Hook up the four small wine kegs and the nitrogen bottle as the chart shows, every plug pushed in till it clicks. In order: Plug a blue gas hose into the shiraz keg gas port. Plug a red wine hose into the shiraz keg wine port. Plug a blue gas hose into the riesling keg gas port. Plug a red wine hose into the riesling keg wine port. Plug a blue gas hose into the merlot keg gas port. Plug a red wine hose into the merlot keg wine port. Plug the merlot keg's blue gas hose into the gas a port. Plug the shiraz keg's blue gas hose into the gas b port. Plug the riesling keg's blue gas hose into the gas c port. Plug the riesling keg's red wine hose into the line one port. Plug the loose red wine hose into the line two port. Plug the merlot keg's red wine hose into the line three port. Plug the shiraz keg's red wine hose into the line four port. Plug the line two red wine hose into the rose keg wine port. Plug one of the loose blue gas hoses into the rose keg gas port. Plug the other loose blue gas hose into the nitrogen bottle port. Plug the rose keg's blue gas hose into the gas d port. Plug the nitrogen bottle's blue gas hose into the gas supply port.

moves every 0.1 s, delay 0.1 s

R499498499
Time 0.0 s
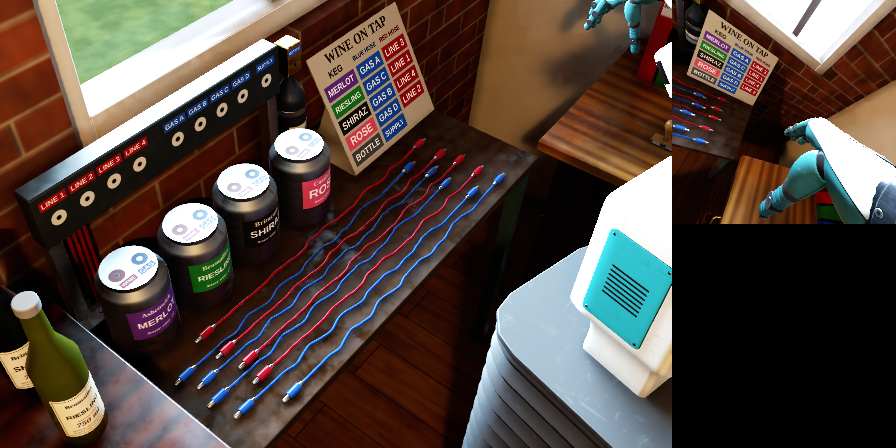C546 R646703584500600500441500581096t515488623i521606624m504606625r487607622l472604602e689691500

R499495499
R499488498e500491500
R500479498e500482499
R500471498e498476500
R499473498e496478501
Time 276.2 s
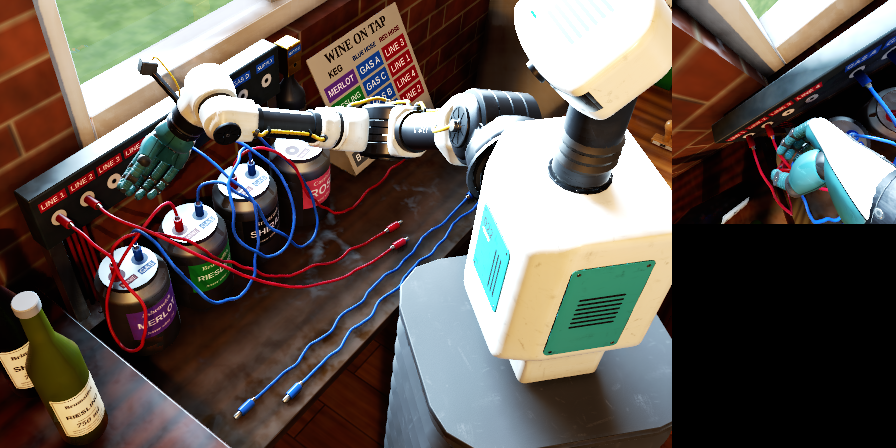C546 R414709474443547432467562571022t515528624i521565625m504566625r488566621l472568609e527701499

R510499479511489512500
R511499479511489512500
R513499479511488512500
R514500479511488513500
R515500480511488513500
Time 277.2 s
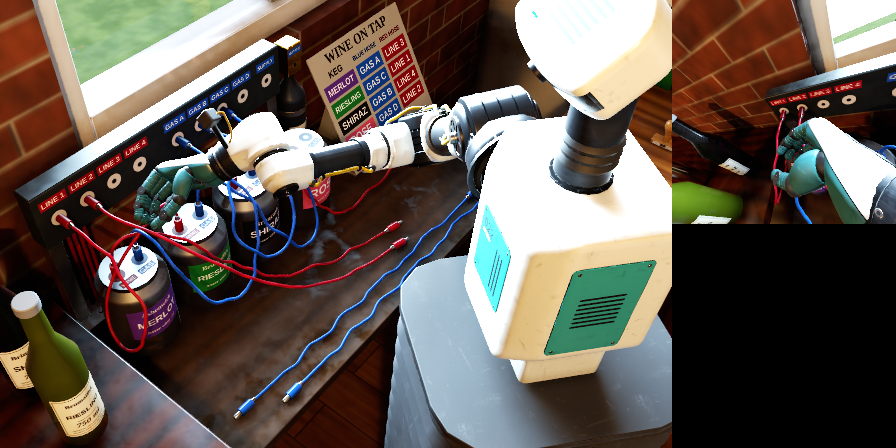C546 R428710456452550428422512561022t515528624i521565625m504566625r488566621l472568609e546702503

R506499494503494503500
R502499496
R500499497500500501500
hold
hold
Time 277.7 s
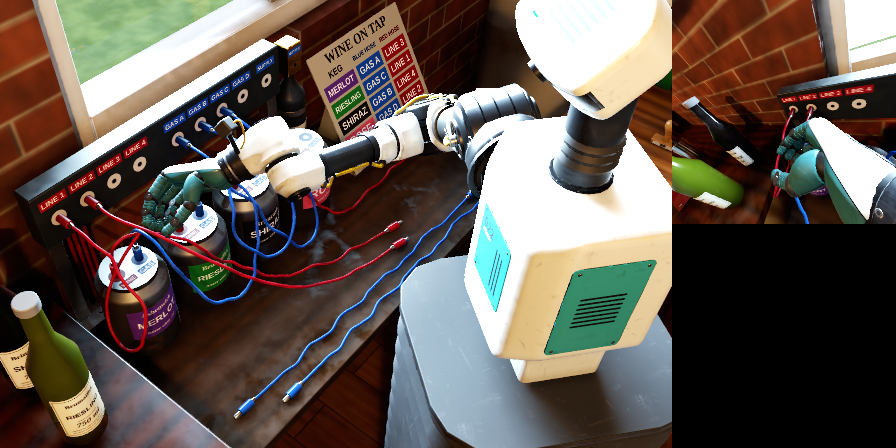C546 R431710454454551427417506556022t515528624i521565625m504566625r488566621l472568609e547700505

hold
hold
R499499499
R498499499
hold
hold
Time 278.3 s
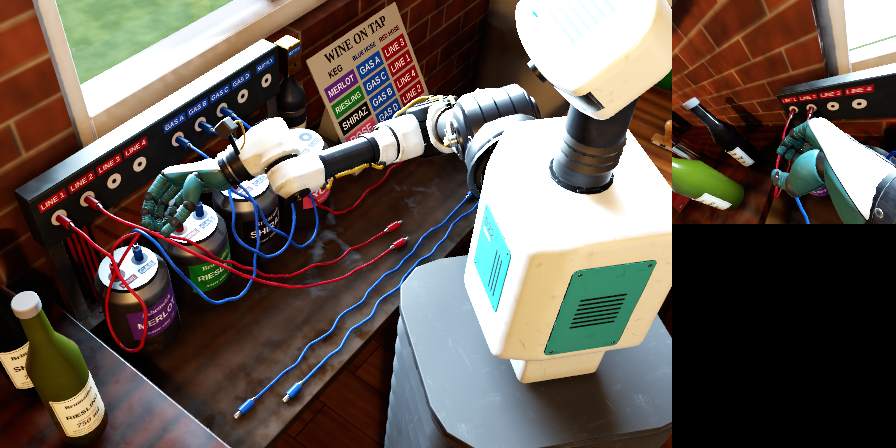C546 R430710454454551427417506556022t515528624i521565625m504566625r488566621l472568609e547701505

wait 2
R499500500501500500500
R498500502503499502500
R497501504506498504500
R497503507508497506500
R498505509511495507500
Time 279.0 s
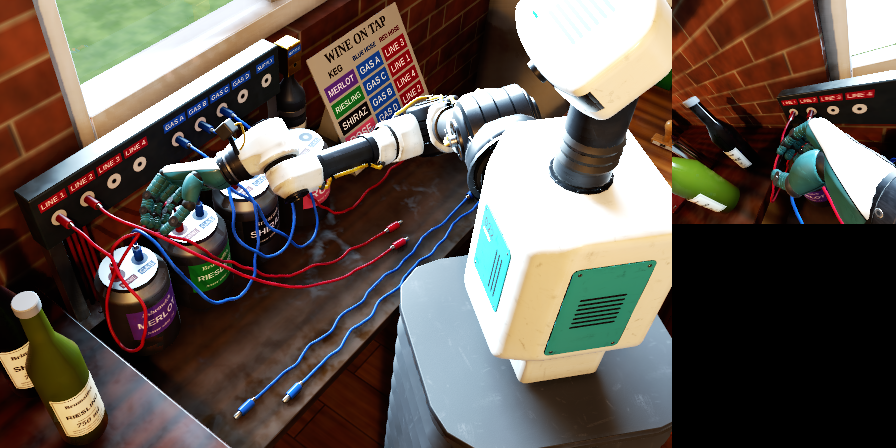C546 R430711456453553429416498554022t515528624i521565625m504566625r488566621l472568609e547700505

R498506511513494509500
R499507512516493510500
R500509512519491511500
R502511512521488512500
R504514512523486512500
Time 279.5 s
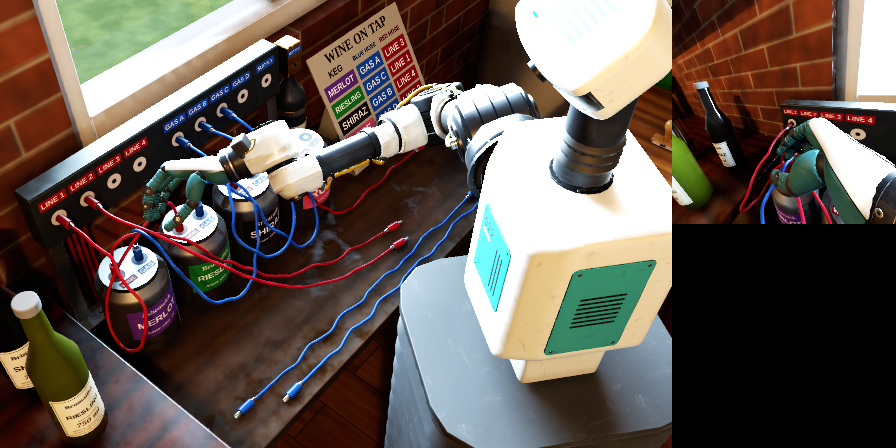C546 R430717464453566441412466533022t515528624i521565625m504566625r488566621l472568609e550695509

R508517512525484512500
R512521511527481512500
R516525510528478511500
R521529509529476510500
R526532509529473509500
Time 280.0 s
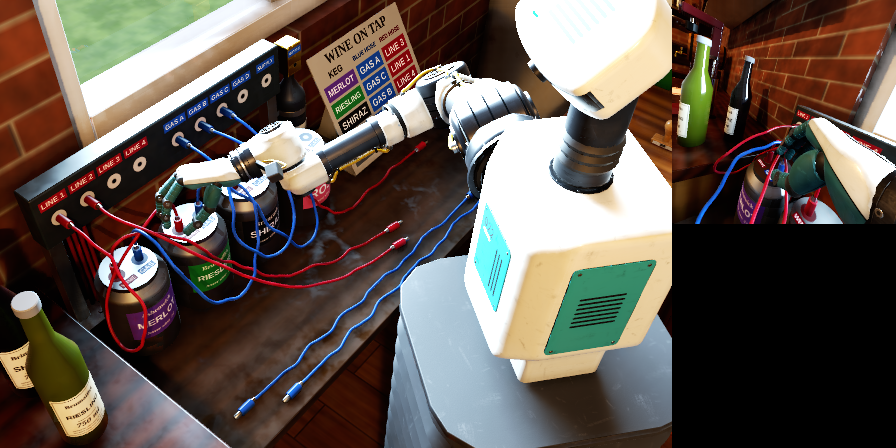C546 R436728470456579458417446486022t515528624i521565625m504566625r488566621l472568609e552688513

R533536511529470507500
R539538513528468504500
R545539515526466502500
R550539519524465500500
R555538523522465497500
